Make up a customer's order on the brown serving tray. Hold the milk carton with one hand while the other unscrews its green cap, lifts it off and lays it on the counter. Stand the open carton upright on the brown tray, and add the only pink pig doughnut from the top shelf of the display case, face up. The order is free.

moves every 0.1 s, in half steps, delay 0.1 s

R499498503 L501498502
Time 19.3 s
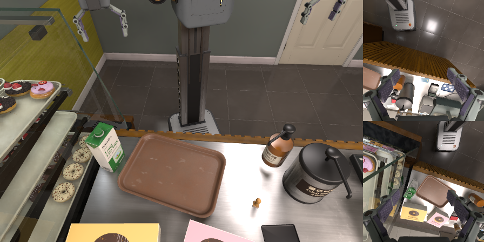C549 R438584407500600500598500521106e417530486 L623596449500600500598500522106e622522529

R502506499496502500500 L503500503497502503500
R506516493492504501500 L509500501494504507497
R512542482484510502500 L516506498488508513500
R518566469475516503500 L526512494480512519496
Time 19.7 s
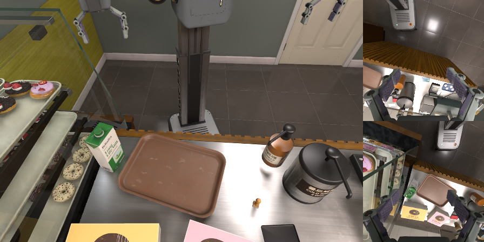C549 R438585406500600497598501520106e417531486 L624596449498600498598502520103e624524530

R520594458467520504500 L530522488475516523500
R519610451462522508500 L531530481471520524497
R516618448461522509500 L525538475470522523500
R511620446459522510500 L516542470471524518497
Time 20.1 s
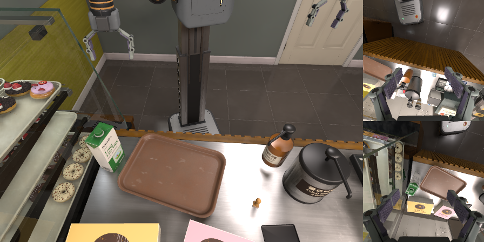C549 R440598400496599484599505510106e410539484 L628599447486598487598515512097e639542536

R507618448459522510500 L506546461471524514500e555690480
R503612449456520509500 L498544456473524508497e532640477
R499606455458520508500 L493546451472524505500e516612470
R495598459457520506500 L489544446471526503496e505630459
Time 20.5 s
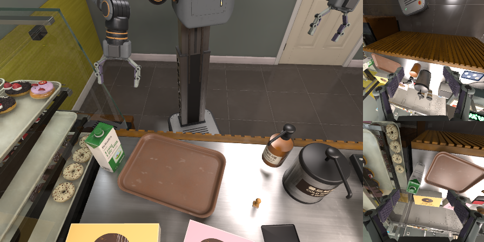C549 R442620390486591461599512494106e404555479 L630607440473592473596526493091e650572535

R489592466457518504500 L485544435470526499500e493670434
R486584471456518502500e476660505 L482542423468526495494e474684407
R482576475456520502500e483640516 L476542408468526489500
R475568480458520502500e493594516 L471542395466526485492
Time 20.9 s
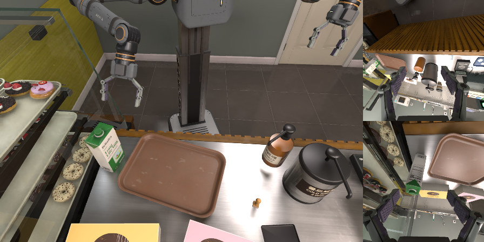C549 R441633384480581445598512483106e400574477 L629613431468587463594524476083e649596526

R471560486460518501500e498560516 L471538384468524480500
R468554491461516500500e500570526 L474536375473522474491
R465546492463514500500e502586533 L476534370479518469500
R462540491466512501500e506598543 L477534365489514466491
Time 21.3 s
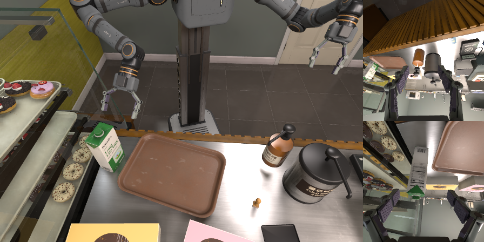C549 R436645380472565429595506469106e399588479 L624621409471583452591508458068e637620505

R463532489470508501500 L473532367502512467500
R469526487475504501500 L463534368516510470492
R480514487483502500500 L442528381531510475500
R489508494 L420522396539510478494
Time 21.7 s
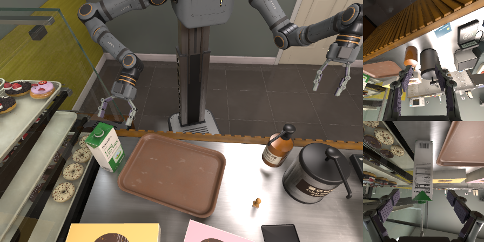C549 R431651378469552421593501464106e400602486 L620627387481587455587494451055e615626479

L398508418542510481500
L383496439542512481496
L372484460542512481500
L371476478541512477500
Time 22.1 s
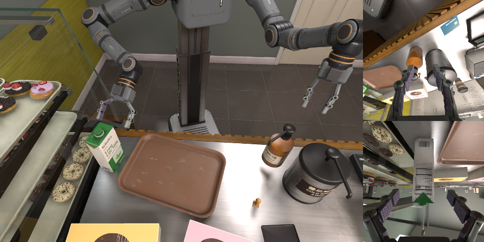C549 R430652377469550419593500464106e401607488 L603629373488597479583498445047e595611459

L386476494535510480500
L412478505525508482500
L445484509515506488500
hold
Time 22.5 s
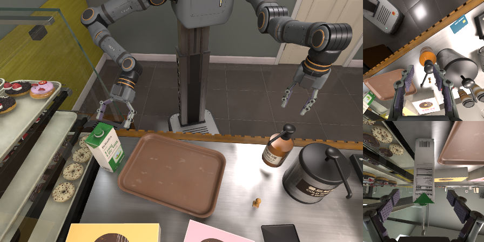C549 R430652377469550419593500464106e401607488 L585626371498600498580500440047e581593450

hold
hold
L500498506
hold
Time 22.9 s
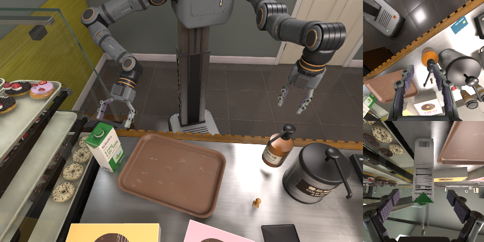C549 R430652377469550419593500464106e401607488 L583625371500600500579500439047e579590450

hold
hold
hold
hold
R500494506 L504498505
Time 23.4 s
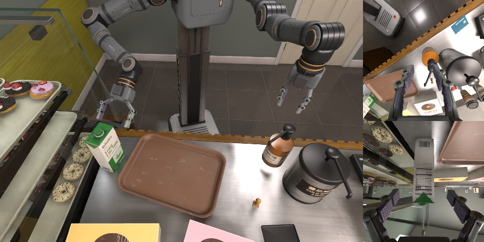C549 R430652377469550419593500464106e401607488 L583625371500600500579500439047e579590450

R501492508 L506496509
hold
hold
R500494506
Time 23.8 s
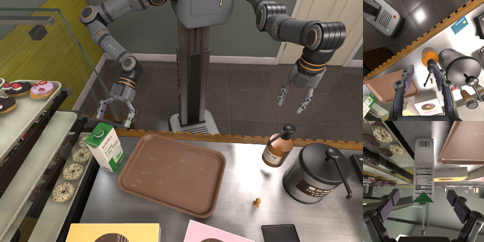C549 R430651377469550419593500464106e401605487 L583625371500600500579500439047e579591450

hold
hold
hold
R495492493498500501488
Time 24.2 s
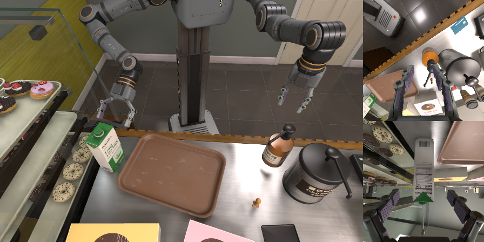C549 R430651377469550419593500464106e400604487 L583625372500600500579500439047e579591450

R491490482498500501471
R485486467
R481488458499500498470
R480496456
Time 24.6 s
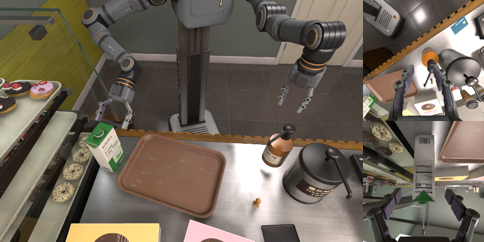C549 R429650374468550419593500464094e402609487 L583625372500600500579500439047e579591450

R483504457
R485512463498500501500
R487516467
R488516470
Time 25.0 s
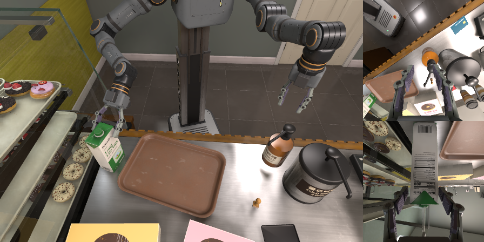C549 R426651367469550419593499464073e408620486 L583625371500600500579500439047e579591450

R490516476
R494510485
hold
hold
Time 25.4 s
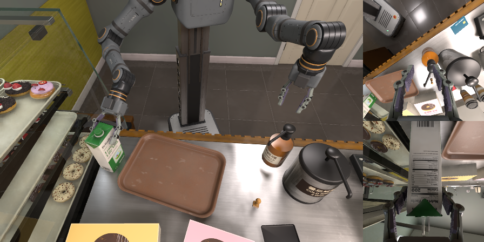C549 R424654362469550419593500464073e414627485 L583625371500600500579500439047e579591450

hold
R501496504500500500475
hold
hold
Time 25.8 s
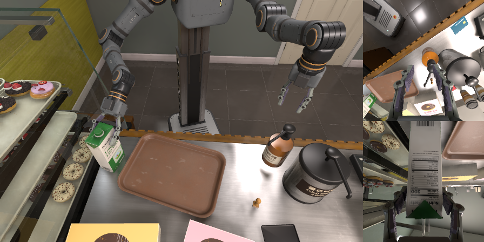C549 R424654361469550419593500464073e414628485 L583625372500600500579500439047e579591450

hold
hold
hold
R499496503
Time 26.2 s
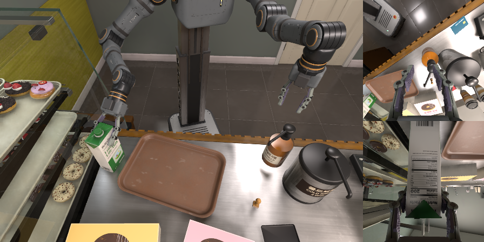C549 R424654361469550419593500464059e414628485 L583625372500600500579500439047e579591450

R501486504
R503472503
R505460502
R510450503 L503498507
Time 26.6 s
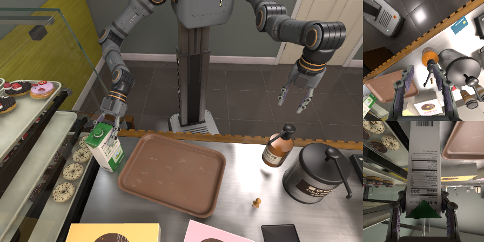C549 R424654361469551420593500464059e413627484 L583625371500600500579500439047e579591450

R509458507
hold
hold
hold
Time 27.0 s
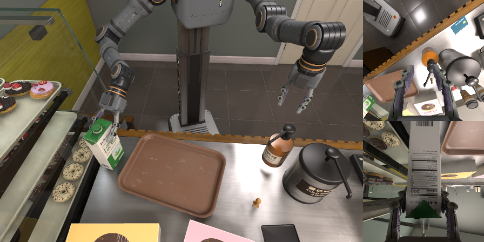C549 R425648361469550419593500464059e412624483 L583625371500600500579500439047e579592450

R501492504
hold
R511486506498496501500 L503498507500510500500
R525480509498492501500 L503498507500530500500
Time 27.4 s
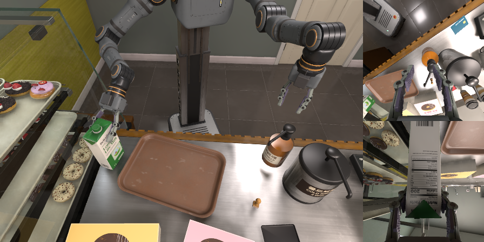C549 R425648361469550419593500464059e412624483 L583625371500600500579500439047e579592450

R552470512498482501500 L503498507500560500500
R582460512498472501500 L503496507500590500500
R609454515498462501500 L503498507500612500500
R628454514498456501500 L503498507500624500500
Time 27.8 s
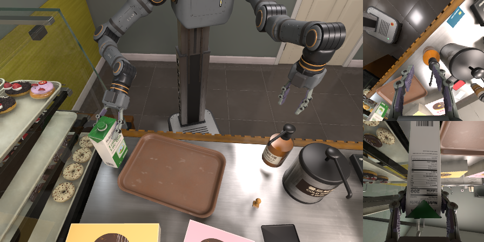C549 R431645362475550417596500471059e411623483 L583625371500600500560500420047e579591450

R637462515498452501500 L503498507500628500500
R641470513498450501500 L503498507500630500500
R642478510496450500500 L503498507500630500500
R644482510497450499500 L501498508500630500500
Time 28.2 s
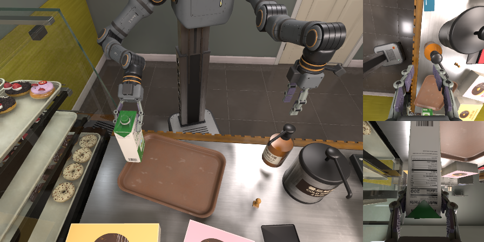C549 R449640363493550414600500493059e414627482 L583625371500600500503500400047e579591450

R646488509497450499500 L501498508500630500500
R648492510497450499500 L501498508500630500500
R650494509497450499500 L503498507501620502500
R649498512497450499500 L503498507501600502500
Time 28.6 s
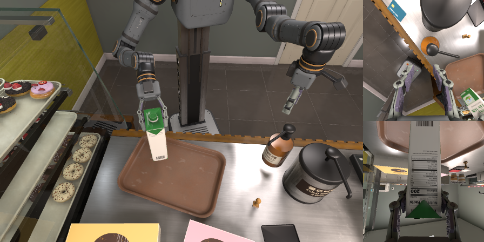C549 R475639364520550416597501523059e430640480 L583625371501600500429501430047e579591450

R649498512499450498500 L498496507498570501500
R649500512499450498500 L490496506498540501500
R648500510499450498500 L477496507
R649500512499450498500 L462498508
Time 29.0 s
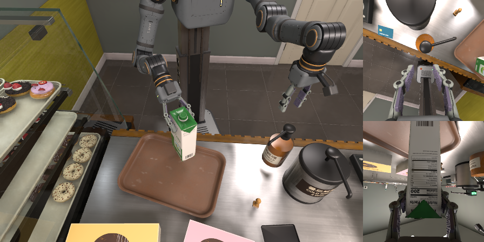C549 R498640365542550424587501549059e451649477 L583625371500600500405500470047e579591450

R647500513499450498500 L447498508
R648500515499450498500 L436498508
R646500515499450498500 L430498508
R647502517499450498500 L428498509
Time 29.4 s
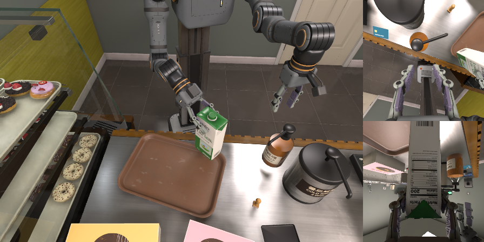C549 R522641366561550438571501571059e470650472 L576625371500600500404500472047e575592450

R642504521499452498500 L430498508
R637506525499452498500 L435498509
R618508531499458498500 L445496507
R589508536501468497500 L456496509
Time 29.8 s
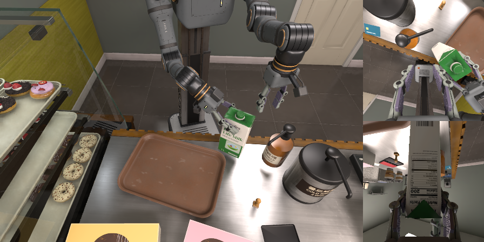C549 R545643367575550457549501587059e486646466 L564625371500600500404500472047e569591450

R556506532501480497500 L473496508500500500500
R529500523 L484496508
R511496513500494500500
hold
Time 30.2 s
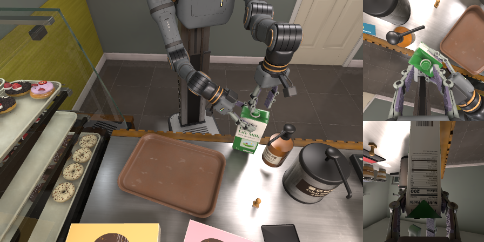C549 R556645371581549468537500593059e492643465 L559625371500600500404500472047e566589450

hold
R500494504499500498500
hold
hold
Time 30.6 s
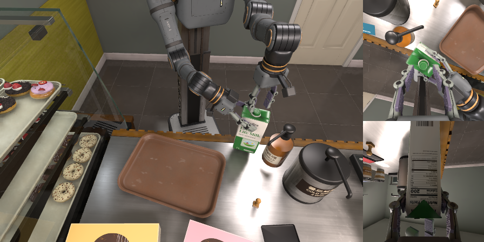C549 R557645372581550470535500594059e492643465 L558625371500600500404500472047e566589450

hold
hold
L499498509
L498498512
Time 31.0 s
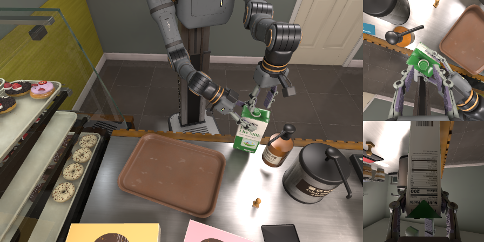C549 R557645372581549469535500594059e492643465 L558625371500600500404500472047e566589450

hold
hold
hold
hold
